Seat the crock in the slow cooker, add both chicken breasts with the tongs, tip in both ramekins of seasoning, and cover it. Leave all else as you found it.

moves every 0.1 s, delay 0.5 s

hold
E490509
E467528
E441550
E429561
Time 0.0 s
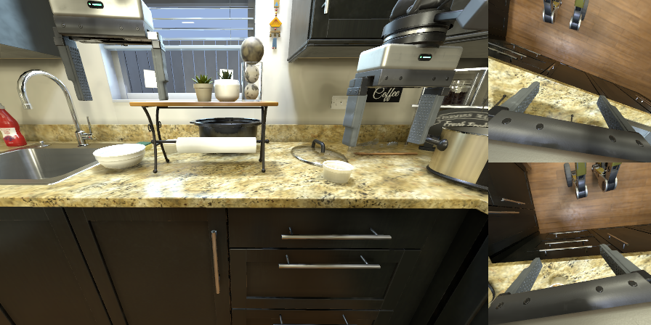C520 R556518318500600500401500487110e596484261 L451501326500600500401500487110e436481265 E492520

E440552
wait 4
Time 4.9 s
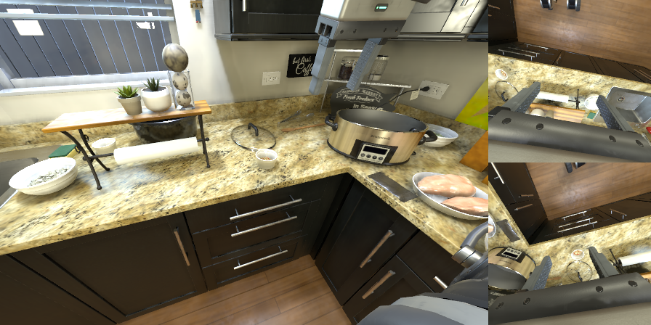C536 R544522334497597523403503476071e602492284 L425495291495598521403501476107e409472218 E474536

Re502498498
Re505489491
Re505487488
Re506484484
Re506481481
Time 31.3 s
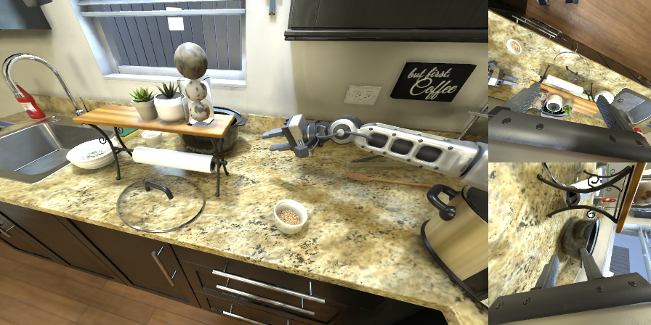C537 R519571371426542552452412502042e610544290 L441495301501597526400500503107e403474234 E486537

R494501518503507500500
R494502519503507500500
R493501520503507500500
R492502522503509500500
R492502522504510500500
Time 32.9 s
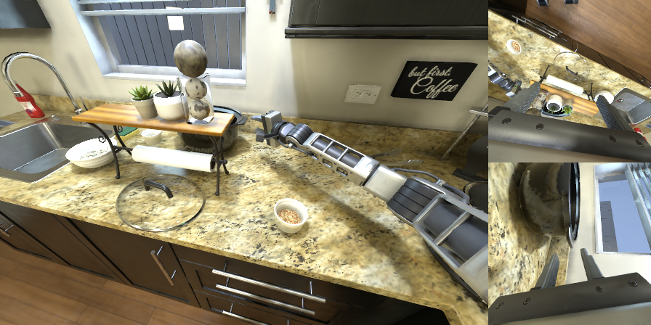C537 R511571405447519583475403506042e584565302 L441494301501597526400500503107e404474234 E486537

R500504509498498501500
R496506506498497500500e477460512
R499500510499497499500e473467510 Le500500501
R496500515e471486508
R490505515e470501507
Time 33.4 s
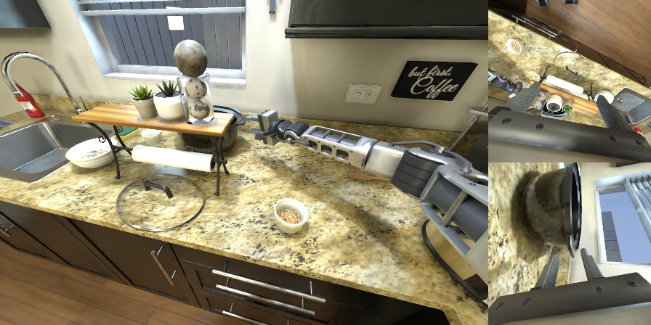C537 R505573408437521575475403506042e582549309 L440494301500597526400500503107e404474234 E486537

R488507512e475507505
R492504509
R496502504
hold
hold
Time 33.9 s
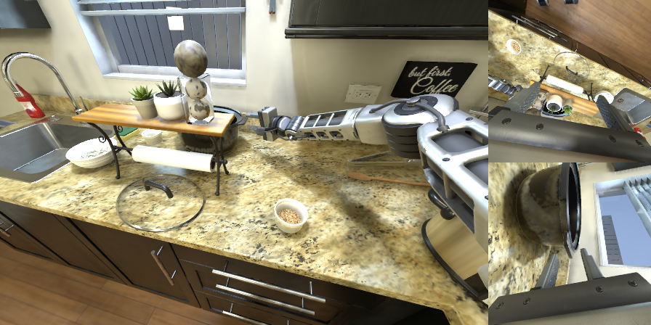C537 R504572414434521572475403506042e570532315 L441494301500597526400500503107e404474234 E486537

R500501500500500500460
R500501500500500500460
R500500500500500500476
hold
hold
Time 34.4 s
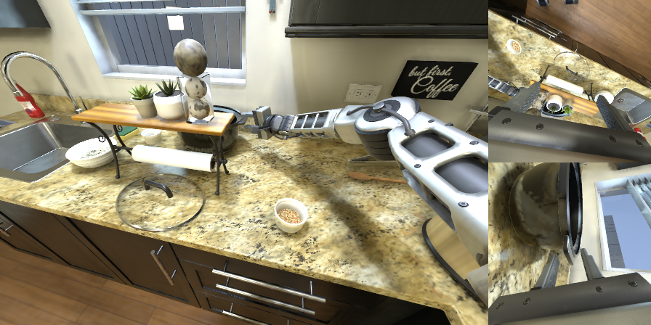C537 R501574418434522572475403506042e562534316 L441494301501597526400500503107e404474234 E486537

hold
hold
hold
R506501497501500498500
R514501495501500497500
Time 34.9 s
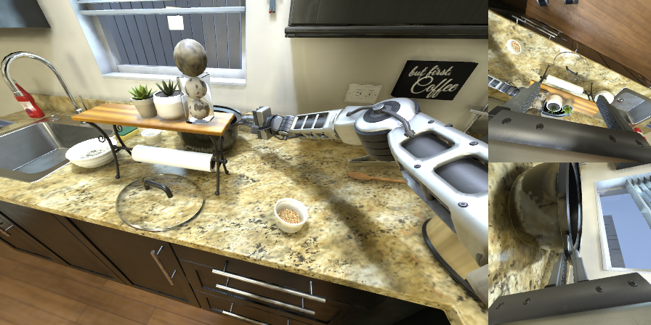C537 R501574418434521572476403506012e562534316 L441494301501597526400500503107e404474234 E486537

R524501493
R533501492500501497500
R539501491501502497500
R541501491501502497500
R542501490501502497500
R542501490
R542501490501503497500
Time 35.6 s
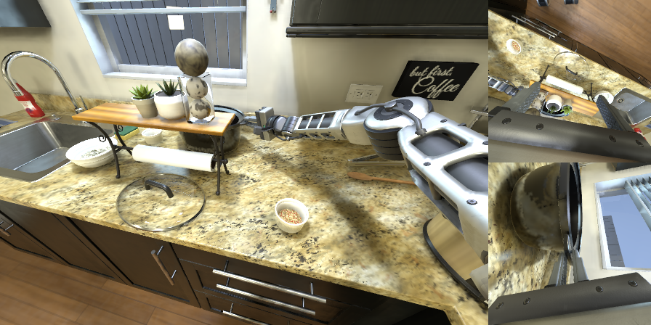C537 R504574416434521572476403506012e567533315 L440494301501597526400500503107e404474234 E486537

R542501489e533499483
R542501489e532502482
R542501489501502498500
R542501489501503498500
R542501488e526501481
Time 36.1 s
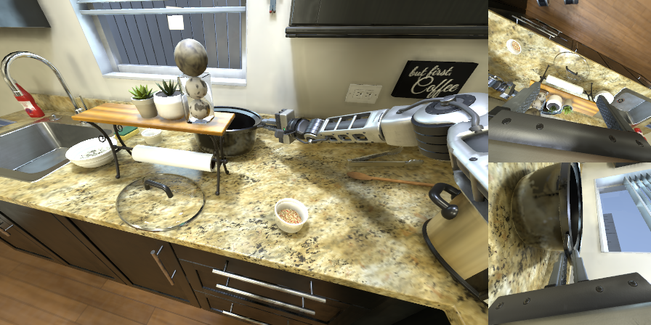C537 R522574410435521573476403507012e583530310 L440494301501597526400500503107e404474234 E486537

R542501488
R542501488501503498500
R542501487
R542501487e520499479
R541501487500502497500e519500479
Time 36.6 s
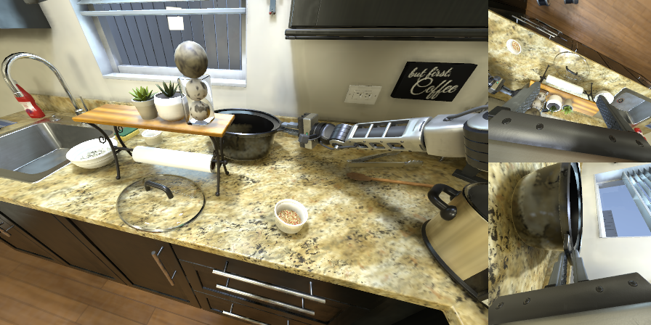C537 R538575404436521574476403507012e597531302 L440495301501597526400500503107e404474234 E486537

R541501487
R542501487501503498500
R542501487
R542501487
R541501487501502497500
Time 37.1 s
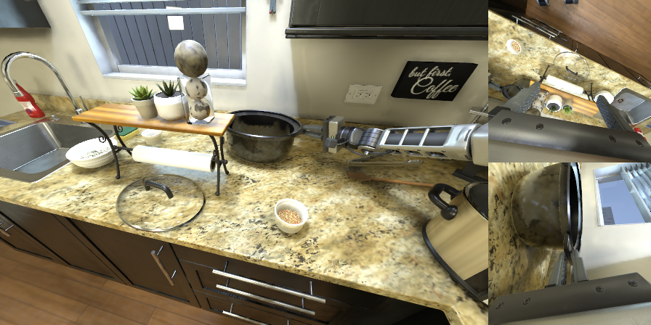C537 R558574397438521575476403508012e608530293 L440494301501597526400500503107e404474234 E486537

R536501488
R529501491
R519501495501502498500
hold
hold
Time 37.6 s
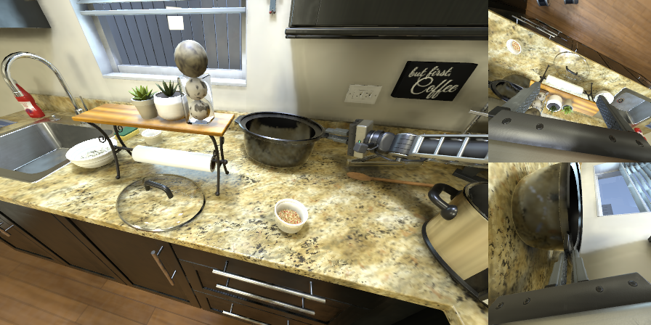C537 R577574390439521576476403508012e615530284 L441494301501597526400500503107e404474234 E486537

R500500500500500500500
hold
hold
hold
R501500499500500498529
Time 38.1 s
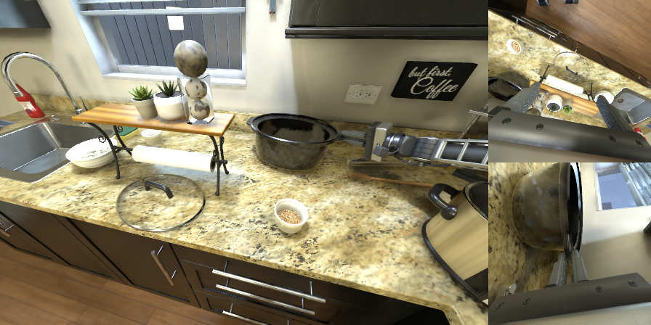C537 R587574387440521577476403508012e618531279 L440494301501597526400500503107e404474234 E486537

R503500499
R505501499501501497500
R504501500
hold
R500500500500500499500
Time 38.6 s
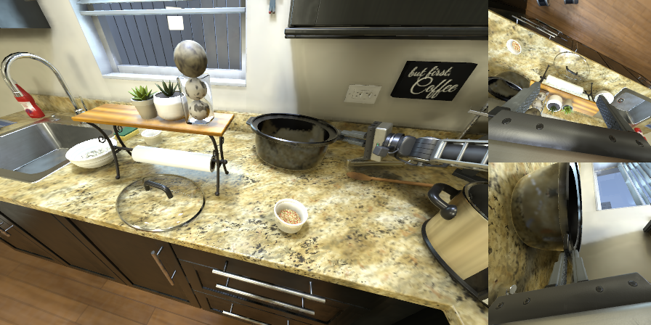C537 R586574387440521577477403509012e618531280 L440494301501597526400500503107e404474234 E486537

R500499500
R510496497
R522492493499501502500
R521477499497503506500
R510460509495505511505
